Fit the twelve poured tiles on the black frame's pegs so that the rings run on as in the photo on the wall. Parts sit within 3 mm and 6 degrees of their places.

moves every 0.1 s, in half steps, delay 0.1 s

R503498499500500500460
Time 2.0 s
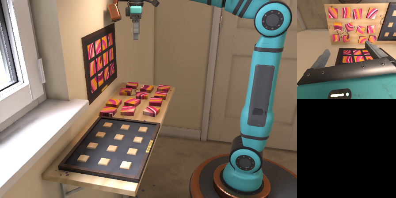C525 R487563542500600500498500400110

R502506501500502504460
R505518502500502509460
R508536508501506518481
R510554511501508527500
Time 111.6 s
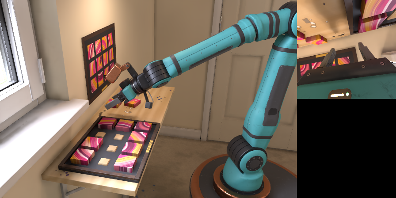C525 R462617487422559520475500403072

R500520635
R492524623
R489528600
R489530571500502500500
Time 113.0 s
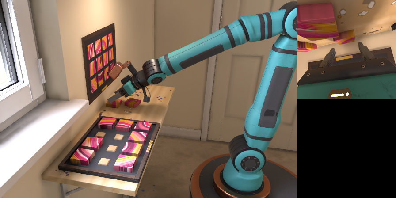C525 R460624515422559522473500404072

R503526499
R503522499
R502516501
hold
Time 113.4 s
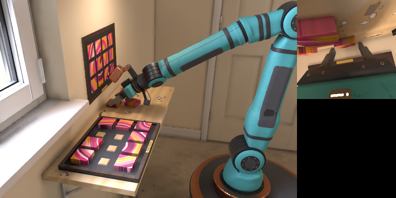C525 R460628514422559522473500404072

hold
hold
R501498498500500500460
R501498498500502500460
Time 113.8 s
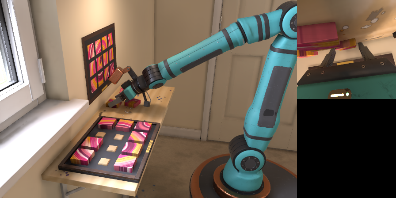C525 R460629514422559522473500404072

R501498498500500500460
R502498501500500500490
R502498501500500500490
R502498501500500500490
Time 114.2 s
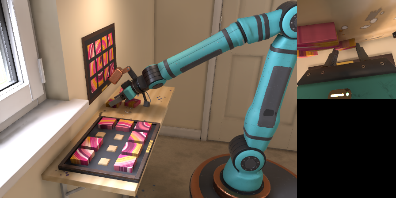C525 R460629514422559522473500404054

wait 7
R501498498
hold
hold
hold
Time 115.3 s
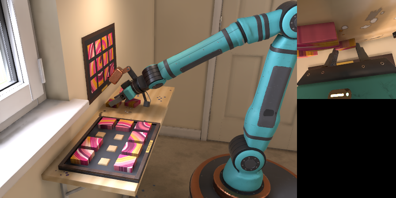C525 R460629514422559522473500404054

R503490499
R503480499
R503466499
R503456499
R500452489499494502500
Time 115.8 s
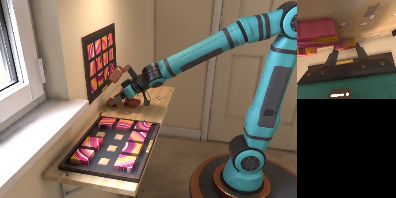C525 R460627514422559522473500404054

R500454480501486503500
R500464470500478500500
R499472462500474500500
R498478460500472500500
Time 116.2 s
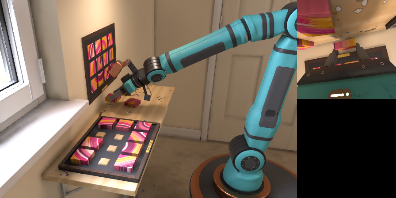C525 R460621512421559518478500402054

R497482457499472502500
R497484457499470502500
R497486453499468502500
R496486448499464502500
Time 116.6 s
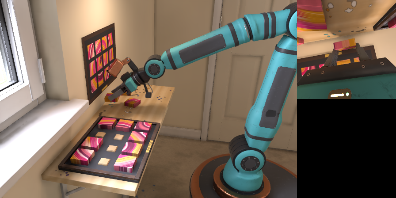C525 R460618506420559506492500400054

R498486440499460502500
R496486433499456502500
R495486426499450502500
R495488421499446502500
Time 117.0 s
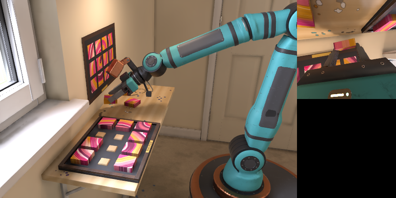C525 R459617497420559490512500401054

R496488420499444502500
R496490420499444502500
R496492420499444502500
R498494420499444502500
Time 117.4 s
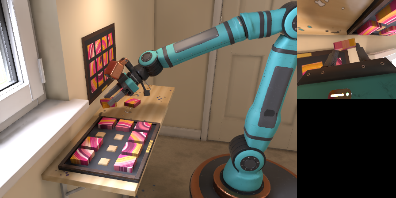C525 R458616485425558468539500408054

R498496420498444499500
R498496419498444499500
R498500419498444499500
R498502420498444499500
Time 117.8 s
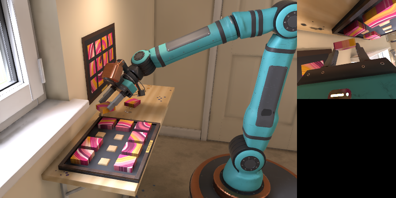C525 R457615473437558448564501423054

R499504421500444500500
R499504423500444500500
R500508424501446498500
R500512426501448498500
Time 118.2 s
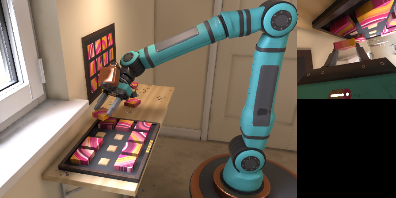C525 R456616461455558432583501445054

R501516433501452498500
R501522444501460498500
R501524459501470498500
hold
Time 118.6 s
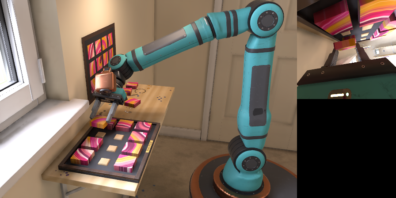C525 R456618450474559423595501468054

R503510488500490500500
hold
hold
hold
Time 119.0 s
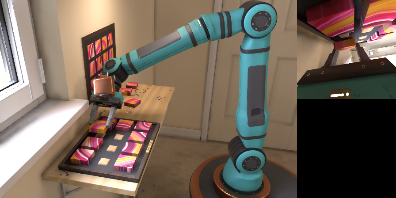C525 R456621447480559422597500476054

hold
R502510501
R502520501
R502528501
R502526501
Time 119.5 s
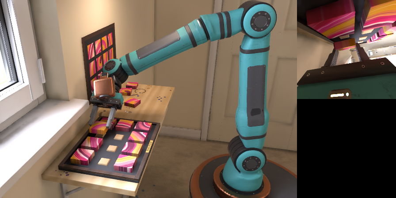C525 R456622447480559422597500476054

R503520499
R503516499
R503512499
R502510501
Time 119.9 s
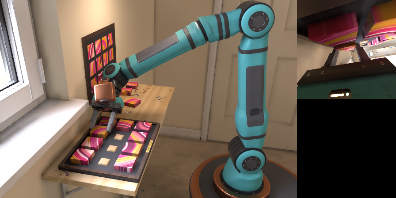C525 R456626447481559421597500476054

hold
hold
hold
R500500500500500500510
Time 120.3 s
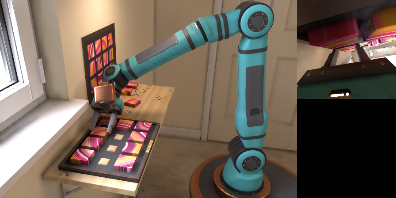C525 R456627447481559421597500476054

R500500500500500500507
hold
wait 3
R502490501
R502480501
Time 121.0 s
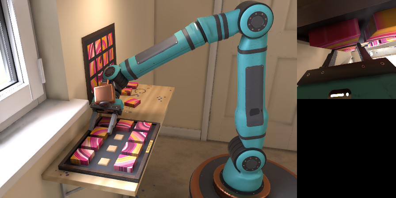C525 R456627447481559421597500476061

R502466501
R503456503500500500511
R510452517500502500500
R518452538500504500500
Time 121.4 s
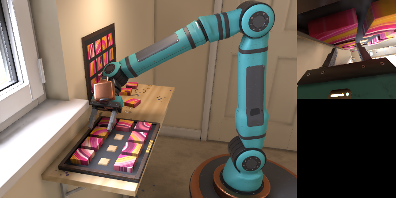C525 R456624447481559421597500476062

R530458572500508500500
R539466600497510501500
R546476620497512501500
R551484629500514500500
